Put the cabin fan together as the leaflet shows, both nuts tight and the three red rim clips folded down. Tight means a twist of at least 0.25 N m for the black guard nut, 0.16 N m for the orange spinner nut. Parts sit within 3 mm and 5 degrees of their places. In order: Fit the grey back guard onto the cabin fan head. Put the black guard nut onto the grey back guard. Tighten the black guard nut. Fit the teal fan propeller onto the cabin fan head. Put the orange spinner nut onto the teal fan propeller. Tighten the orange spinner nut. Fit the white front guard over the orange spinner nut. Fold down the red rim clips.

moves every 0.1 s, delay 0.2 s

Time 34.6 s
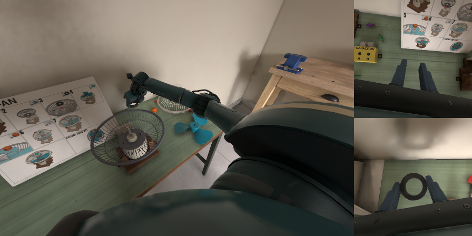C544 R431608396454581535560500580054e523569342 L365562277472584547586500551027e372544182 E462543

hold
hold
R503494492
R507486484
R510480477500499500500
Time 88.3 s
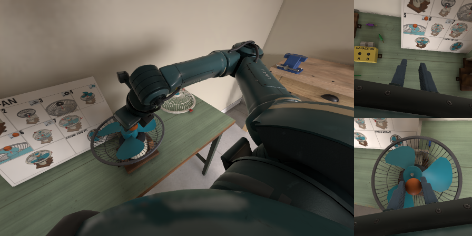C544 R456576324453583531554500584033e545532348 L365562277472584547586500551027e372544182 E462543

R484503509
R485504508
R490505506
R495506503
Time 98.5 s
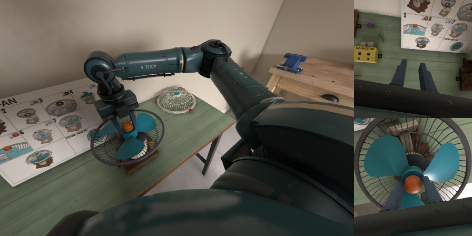C544 R451584327502600500571499570043e522531347 L365562277472584547586500551027e372544182 E462543

R500500500500446499500
R501500500500446499500e500500500
R500500500499446499500
R500500500499446500500
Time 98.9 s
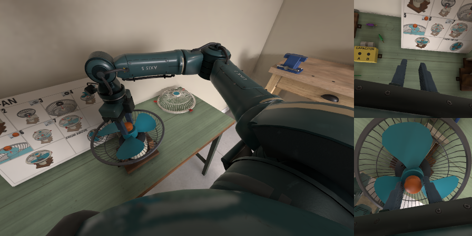C544 R451585327501600500508500600043e522533347 L365562277472584547586500551027e372544182 E462543

R500501500499446500500
R500500500500446500500
R500500500500446499500
R500500500500446499500
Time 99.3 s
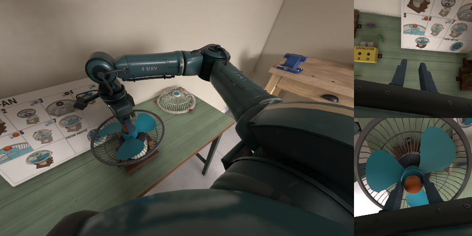C544 R451585327501600500427501568043e522534347 L365562277472584547586500551027e372544182 E462543

R500500500499446499500
R500500500499446500500e501498500
R500500500499446500500
R500499500500446500500
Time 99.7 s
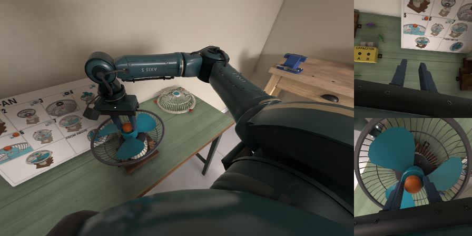C544 R451585327502600500400502494043e522535347 L365562277472584547586500551027e372544182 E462543

R500500500500446499500
R500500500500446499500
R500500500500458500500
R500500500500480500500
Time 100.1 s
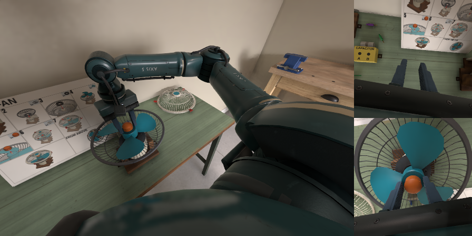C544 R451585327502600500435501424043e522535347 L365562277472584547586500551027e371544182 E462543

R500500500500495500500
hold
R500500500500500500478
hold
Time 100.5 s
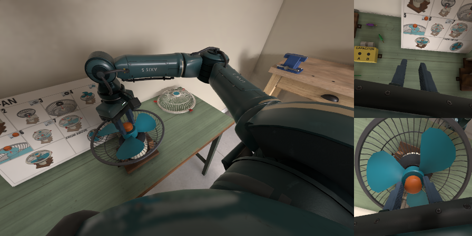C544 R451585327501600500468500405043e522536347 L365562277472584547586500551027e372544182 E462543

hold
hold
hold
hold
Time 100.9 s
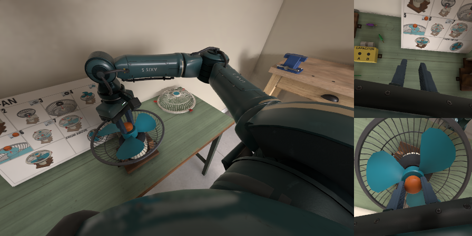C544 R451585327501600500468500405033e522536347 L365562277472584547586500551027e372544182 E462543

R500500500500512500500
R500500500500534500500
R500500500500549500500
R500500500501553501500
R500500500501554501500e501496500
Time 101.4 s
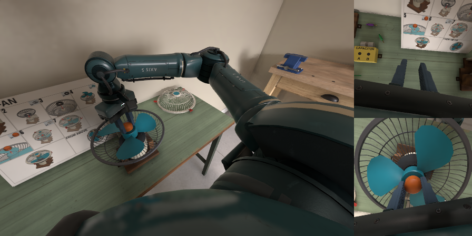C544 R451585327501600500456500410033e522536347 L365562277472584547586500551027e372544182 E462543

R500500500501554500500
R500500500501554500500
R500500500501554501500
R500500500501555501500
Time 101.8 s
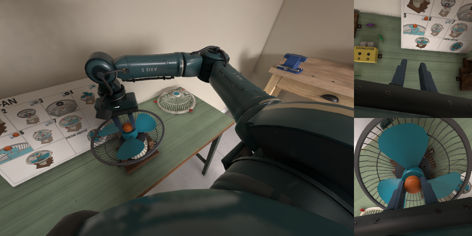C544 R451585327502600500402502478033e522535347 L365562277472584547586500551027e372544182 E462543

R500500500501555500500e501496500
R500500500501554500500
R500500500501554501500
R500500500501554501500
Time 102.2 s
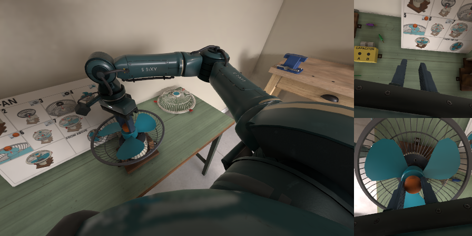C544 R451585327502600499412502547033e522534347 L365562277472584547586500551027e372544181 E462543

R500500500501554500500
R500500500502554500500e502494500
R501500500502554500500
R501500500502554500500
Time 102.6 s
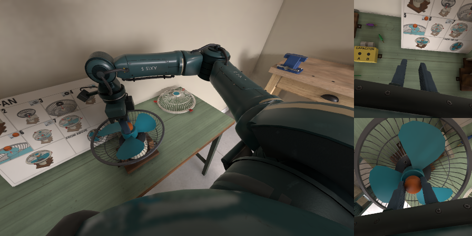C544 R451585327502600499482502598033e522534347 L365562277472584547586500551027e372544181 E462543

R501499500502554500500
R500499500502554500500
R500499500502554500500
R500499500501554500500e499493499
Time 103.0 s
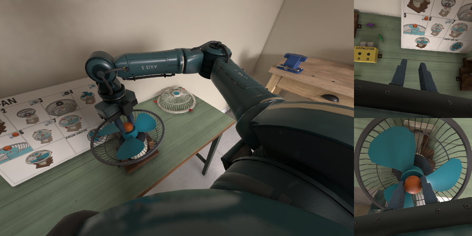C544 R451585327501600499559500581033e523532347 L365562277472584547586500551027e372544182 E462543

R500499500501555500500
R500499500501555500500
R500499500501554500500
R500499500501554500500
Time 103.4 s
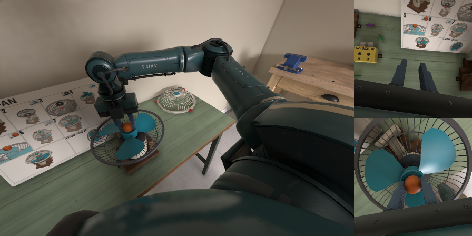C544 R451585327501600499599499513033e523530347 L365562277472584547586500551027e372544182 E462543

R500499500501554500500
R500499500501542500500
R500499500501521500500
hold
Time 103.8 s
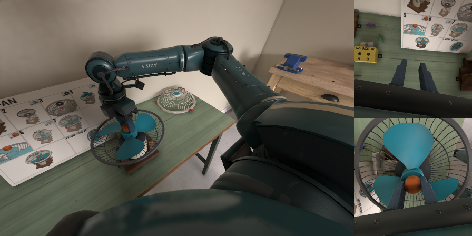C544 R451585327501600499578499438033e523529347 L365562277472584547586500551027e372544182 E462543

hold
R500499500501500500510
hold
hold
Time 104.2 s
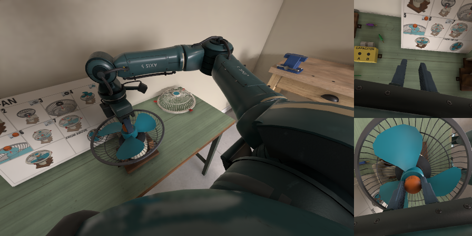C544 R451585327501600499565499424033e523529347 L365562277472584547586500551027e372544182 E462543

hold
R500501500500496499500
R500500500500477499500
R500500499499458500500
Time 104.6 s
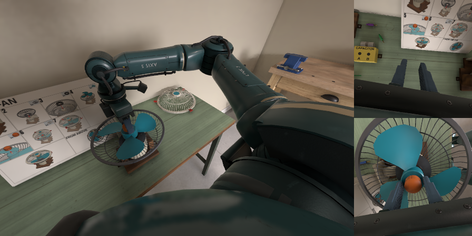C544 R451584327501600500565499424043e523529347 L365562277472584547586500551027e372544182 E462543

R500500500499448500500e500501500
R500500500500446499500
R500500500500446500500
R500500500499446500500
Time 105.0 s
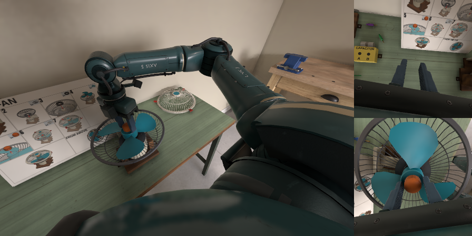C544 R451585327501600500594499467043e523529347 L365562277472584547586500551027e371544182 E462543

R501500501500446499500
R500500500500446499500
R500500499499446500500
R500500500499446500500
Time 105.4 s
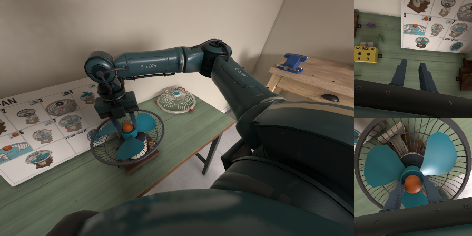C544 R451584327501600500593499536043e522531347 L365562277472584547586500551027e371544182 E462543

R500500501500446500500e500500500
R500500500500446500500
R500500499500446500500
R500500500500446499500
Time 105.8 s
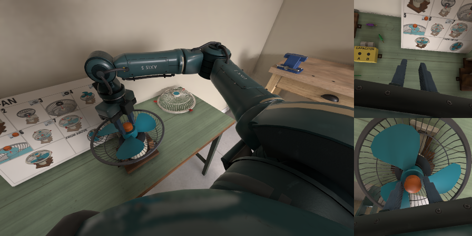C544 R451584327501600500538500592043e522532347 L365562277472584547586500551027e371544182 E462543

R500501500500446499500
R500500500499446499500
R500500500499446500500
R500500500499446500500
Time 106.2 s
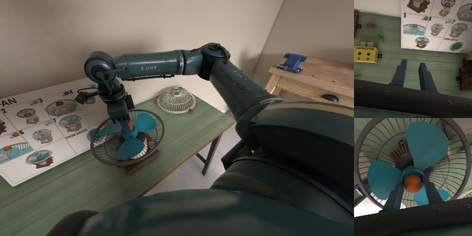C544 R451584327502600500460500592043e522533347 L365562277472584547586500551027e371544182 E462543

R500500500500446500500e500500500
R500500500500446499500
R500500500500446499500
R500500500499446499500
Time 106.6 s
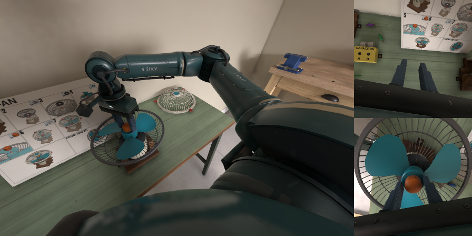C544 R451585327501600500406501535043e522535347 L365562277472584547586500551027e372544182 E462543

R500500500499446500500
R500500500500446500500
R500500500500446500500
R500500500500449499500e500499500
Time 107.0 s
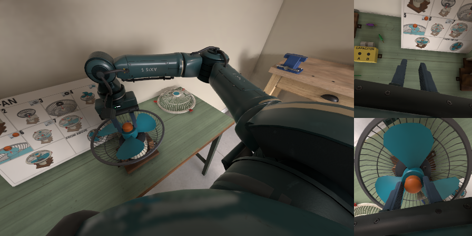C544 R451585327501600500415501448043e522536347 L365562277472584547586500551027e372544182 E462543

R500500500500468499500
hold
hold
R500500500500500500478
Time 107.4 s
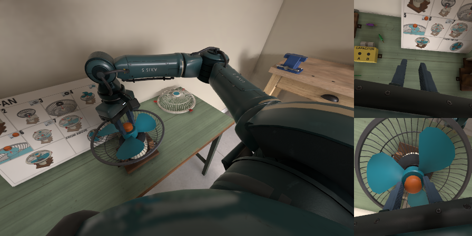C544 R451585327502600500464501407043e522536347 L365562277472584547586500551027e372544182 E462543

hold
hold
hold
R500500500500504500500
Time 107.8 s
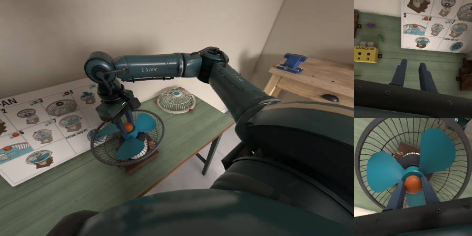C544 R451585327502600500468501405034e522536347 L365562277472584547586500551027e372544182 E462543

R500500500500523500500
R500500500500542501500
R500500500500552501500
R500500500501554501500
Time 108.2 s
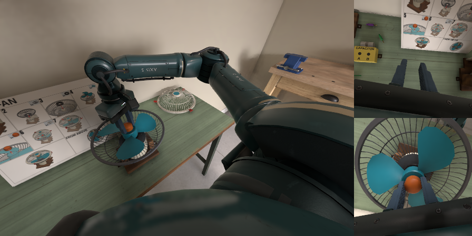C544 R451585327502600500455501411033e522536347 L365562277472584547586500551027e372544182 E462543

R500500500501554501500e501497500
R500500500501554501500
R500500500501554501500
R500500500501554501500
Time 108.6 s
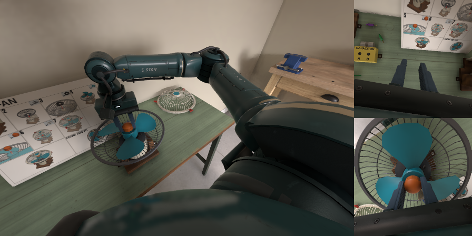C544 R451585327502600500405501469033e522535347 L365562277472584547586500551027e372544182 E462543

R500500500501554501500e502494500
R500500500501554501500
R500500500501554501500
R500500500501554501500
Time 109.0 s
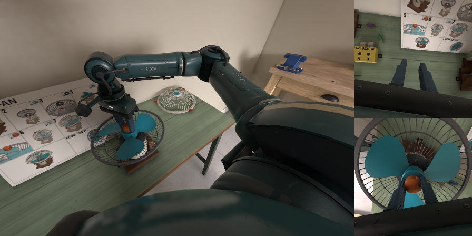C544 R451585327502600500407502538033e522534347 L365562277472584547586500551027e372544182 E462543

R501500500501554501500
R501500500501554501500
R501500500501554501500
R501500500502554500500
